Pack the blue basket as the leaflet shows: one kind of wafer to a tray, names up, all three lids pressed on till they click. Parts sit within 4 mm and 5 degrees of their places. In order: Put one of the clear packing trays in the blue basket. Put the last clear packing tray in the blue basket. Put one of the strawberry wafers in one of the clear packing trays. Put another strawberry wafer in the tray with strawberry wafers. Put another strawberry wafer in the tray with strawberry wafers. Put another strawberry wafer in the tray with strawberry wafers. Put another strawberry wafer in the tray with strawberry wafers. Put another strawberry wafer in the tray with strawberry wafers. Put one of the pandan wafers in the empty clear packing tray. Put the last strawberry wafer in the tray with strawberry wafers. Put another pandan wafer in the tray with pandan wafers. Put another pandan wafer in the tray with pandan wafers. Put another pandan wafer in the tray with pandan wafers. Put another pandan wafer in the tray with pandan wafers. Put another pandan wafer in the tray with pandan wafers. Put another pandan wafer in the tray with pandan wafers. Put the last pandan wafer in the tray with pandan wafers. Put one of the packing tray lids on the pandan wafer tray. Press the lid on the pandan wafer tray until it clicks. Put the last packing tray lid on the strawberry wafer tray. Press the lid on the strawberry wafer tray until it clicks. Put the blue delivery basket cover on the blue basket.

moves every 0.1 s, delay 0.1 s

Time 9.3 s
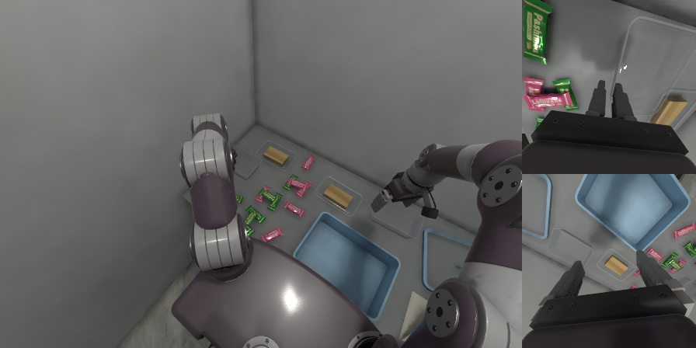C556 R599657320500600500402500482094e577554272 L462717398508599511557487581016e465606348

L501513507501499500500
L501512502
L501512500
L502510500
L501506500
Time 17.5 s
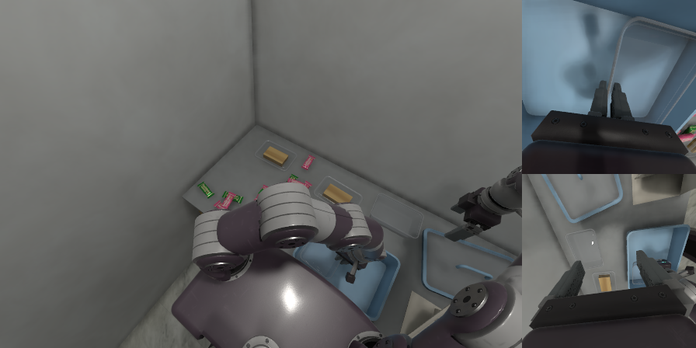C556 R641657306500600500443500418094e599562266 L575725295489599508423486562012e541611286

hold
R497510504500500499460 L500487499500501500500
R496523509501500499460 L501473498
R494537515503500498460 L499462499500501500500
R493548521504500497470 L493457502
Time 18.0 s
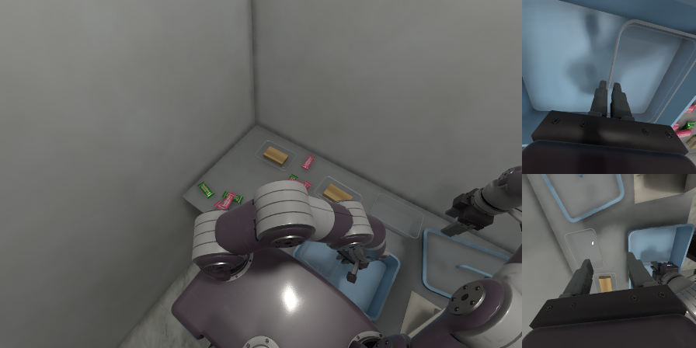C556 R640664309501600501443501418040e600567270 L575717295489599509423486563012e540602285

R492554523504500497500 L476466513499500499500
R491556523505499497500 L459479523498500499500
R491556523505499496500 L449491529498500498500e471477520
R492555522505500496500 L446497530498499498500e470484523
R494551516504500497500 L445499530498498498500e471488522
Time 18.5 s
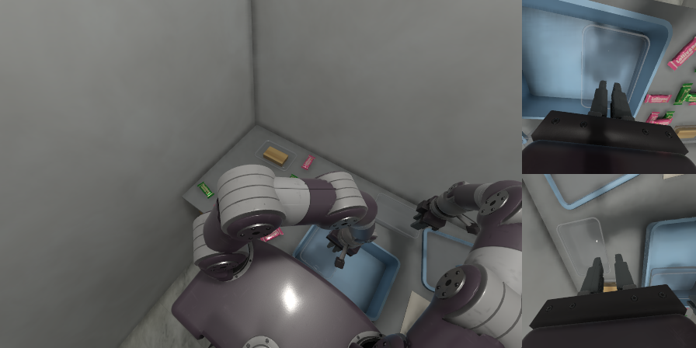C556 R637697322506599508444510418024e603589281 L555705306494600505423492563012e526586293

R496545510503500498500 L446499530499496498500
R497537505 L446500530499494498500
R498528502 L445500530499493499500
R499514500 L446500530499491499500
R499504500 L448500529499489498500
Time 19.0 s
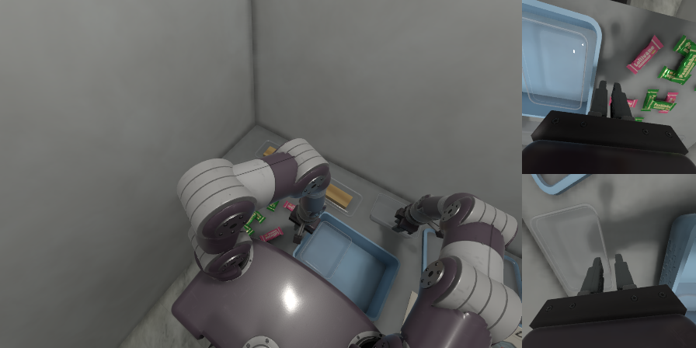C556 R635716324508599510444513418024e603605284 L529705321498600501417498556012e510581308

R499499500 L458499523500488499500
L470499516500488500500
L484499508500493500500
hold
hold
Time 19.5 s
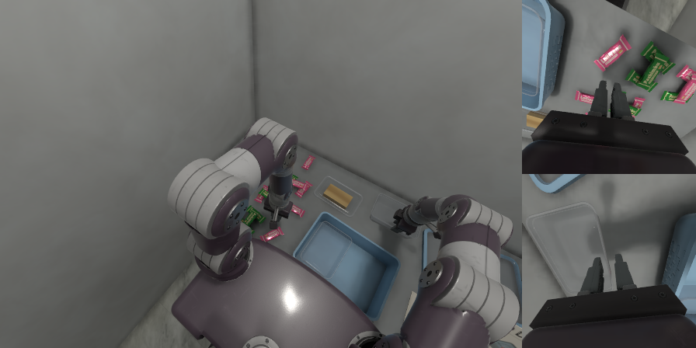C556 R636716324508599511444513418024e604605284 L513705330501600500409501541012e502580315

hold
hold
hold
R500499499
L499500499500499500500
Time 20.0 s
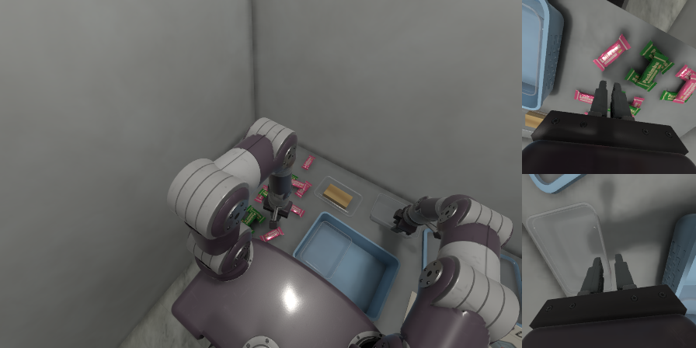C556 R636716324508599511444514418024e604605284 L513705330500600500409500541012e502580315

hold
hold
hold
R501506502501500500497
R503513506
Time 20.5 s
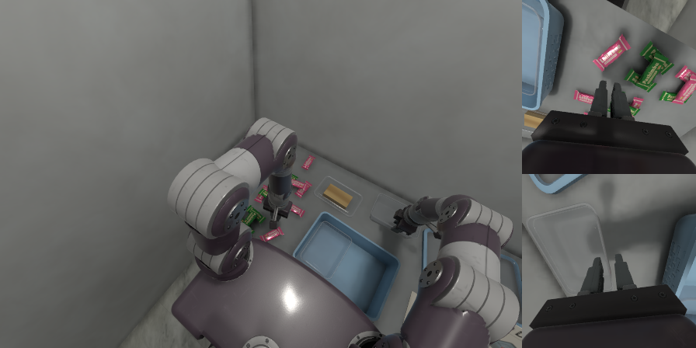C556 R636717325508599511444514419021e604606284 L513705330500600500408500540012e502580315

R502515505500500500497 L500499500
R501514502
R500513500
R500511500
R500506501
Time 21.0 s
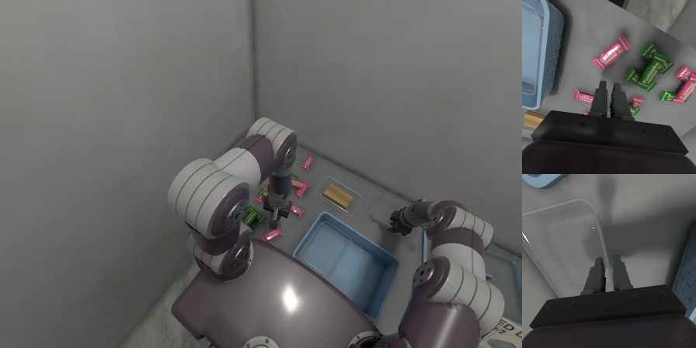C556 R637726327508599511444513419018e604616284 L513705330500600500408500540012e502580315

R500501500
R500499499500500500497
R499499499
R499499499500500500497
hold
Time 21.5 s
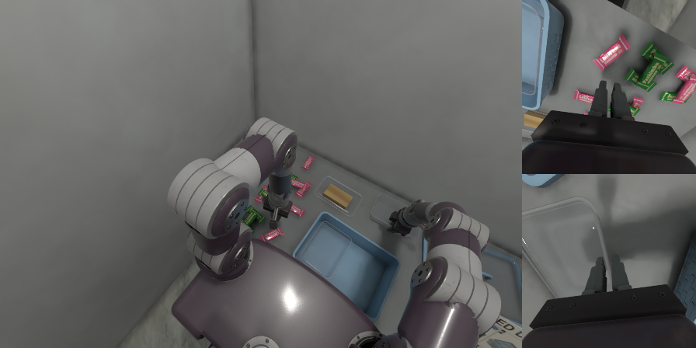C556 R637726327508599511444513418012e604617284 L513705330500600500408500540012e502580315

R500499499500500500497
hold
R499499500501500500497
hold
R499499499500500500500
